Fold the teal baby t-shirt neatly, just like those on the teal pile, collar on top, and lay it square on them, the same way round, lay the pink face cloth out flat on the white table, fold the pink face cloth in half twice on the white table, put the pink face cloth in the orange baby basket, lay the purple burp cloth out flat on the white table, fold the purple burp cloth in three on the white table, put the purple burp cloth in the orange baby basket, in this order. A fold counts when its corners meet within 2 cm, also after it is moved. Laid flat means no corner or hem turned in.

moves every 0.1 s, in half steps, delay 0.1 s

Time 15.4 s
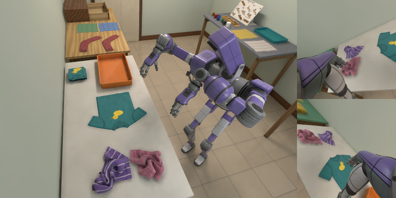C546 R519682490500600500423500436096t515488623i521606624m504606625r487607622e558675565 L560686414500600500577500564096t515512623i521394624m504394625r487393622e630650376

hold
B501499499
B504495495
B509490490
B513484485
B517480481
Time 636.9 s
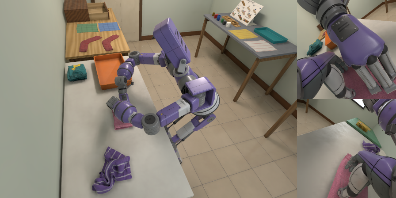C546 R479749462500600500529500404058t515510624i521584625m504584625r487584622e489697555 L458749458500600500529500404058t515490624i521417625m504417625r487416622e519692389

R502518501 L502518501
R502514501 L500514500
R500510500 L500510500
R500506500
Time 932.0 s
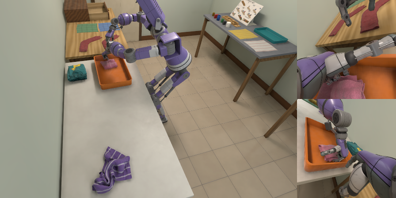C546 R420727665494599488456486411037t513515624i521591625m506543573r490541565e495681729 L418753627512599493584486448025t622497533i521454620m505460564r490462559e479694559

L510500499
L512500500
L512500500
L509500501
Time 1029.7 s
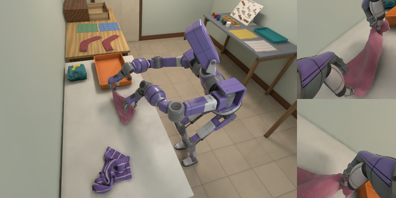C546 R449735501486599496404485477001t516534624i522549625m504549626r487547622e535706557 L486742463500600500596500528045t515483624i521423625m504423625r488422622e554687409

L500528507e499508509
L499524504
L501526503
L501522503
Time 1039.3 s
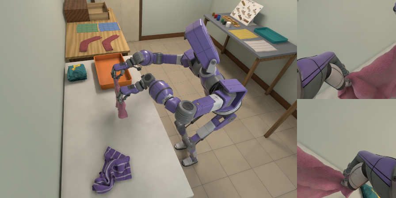C546 R457698491460591488413458474000t516534624i522550625m504549627r487547622e534699560 L473698439459590488587543526001t515465625i521449626m506447627r487453621e562668392

R485462483497500512500 L482462476498500511500
R482464484498500511500 L482462476498500511500
R482466484496500509500 L484466477496500509500e507484493
R484470487497500508500 L484470480497500508500
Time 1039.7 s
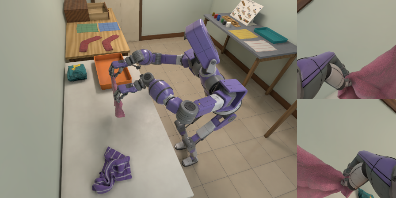C546 R453690488453587486416451475000t516534624i522550625m504549627r487547622e532697557 L469690434453587486584549525001t515464625i521449626m506447627r487453621e563666390

R488478490498500506500 L488476485498500506500
R490486493499500504500 L491484492499500504500
R495492497
hold
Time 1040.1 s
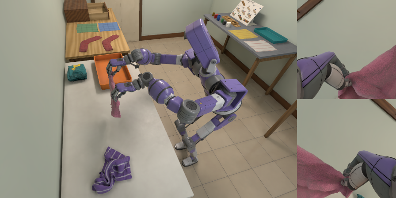C546 R450685486449585485419447476000t516534624i522550625m504550627r487547622e530695554 L466685431449585485581553524001t515464625i521449626m506447627r487453621e564664389

hold
hold
hold
hold
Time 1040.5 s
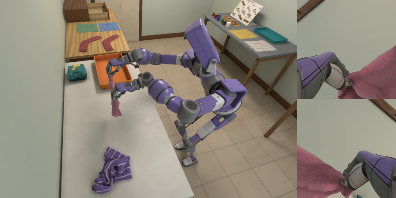C546 R450685486449585485419447476000t516534624i522550625m504550627r487547622e530695553 L466685431449585485581553524001t515464625i521449626m506447627r487453621e564664390

hold
hold
hold
hold
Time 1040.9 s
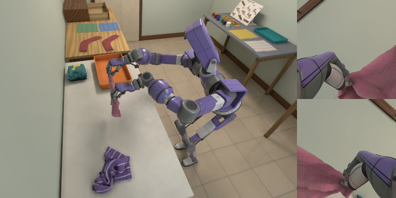C546 R450685486449585485419447476000t516534624i522550625m504550627r487547622e530695554 L466685431449585485581553524001t515464625i521449626m506447627r487453621e564664390

hold
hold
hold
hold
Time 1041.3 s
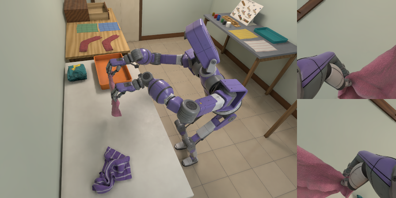C546 R450685486449585485419447476000t516534624i522550625m504550627r487547622e530695554 L466685431449585485581553524001t515464625i521449626m506447627r487453621e564664390

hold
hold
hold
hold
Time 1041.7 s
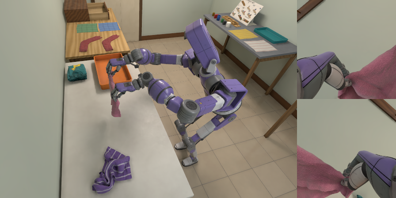C546 R450685486449585485419447476000t516534624i522550625m504550627r487547622e530695554 L466685431449585485581553524001t515464625i521449626m506447627r487453621e564664390

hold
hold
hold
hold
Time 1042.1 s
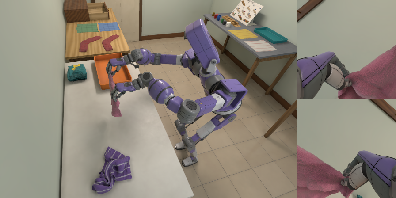C546 R450685486449585485419447476000t516534624i522550625m504550627r487547622e530695554 L466685431449585485581553524001t515464625i521449626m506447627r487453621e564664390

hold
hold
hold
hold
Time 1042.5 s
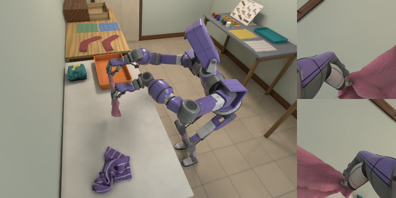C546 R450685486449585485419447476000t516534624i522550625m504550627r487547622e530695554 L466685431449585485581553524001t515464625i521449626m506447627r487453621e564664390

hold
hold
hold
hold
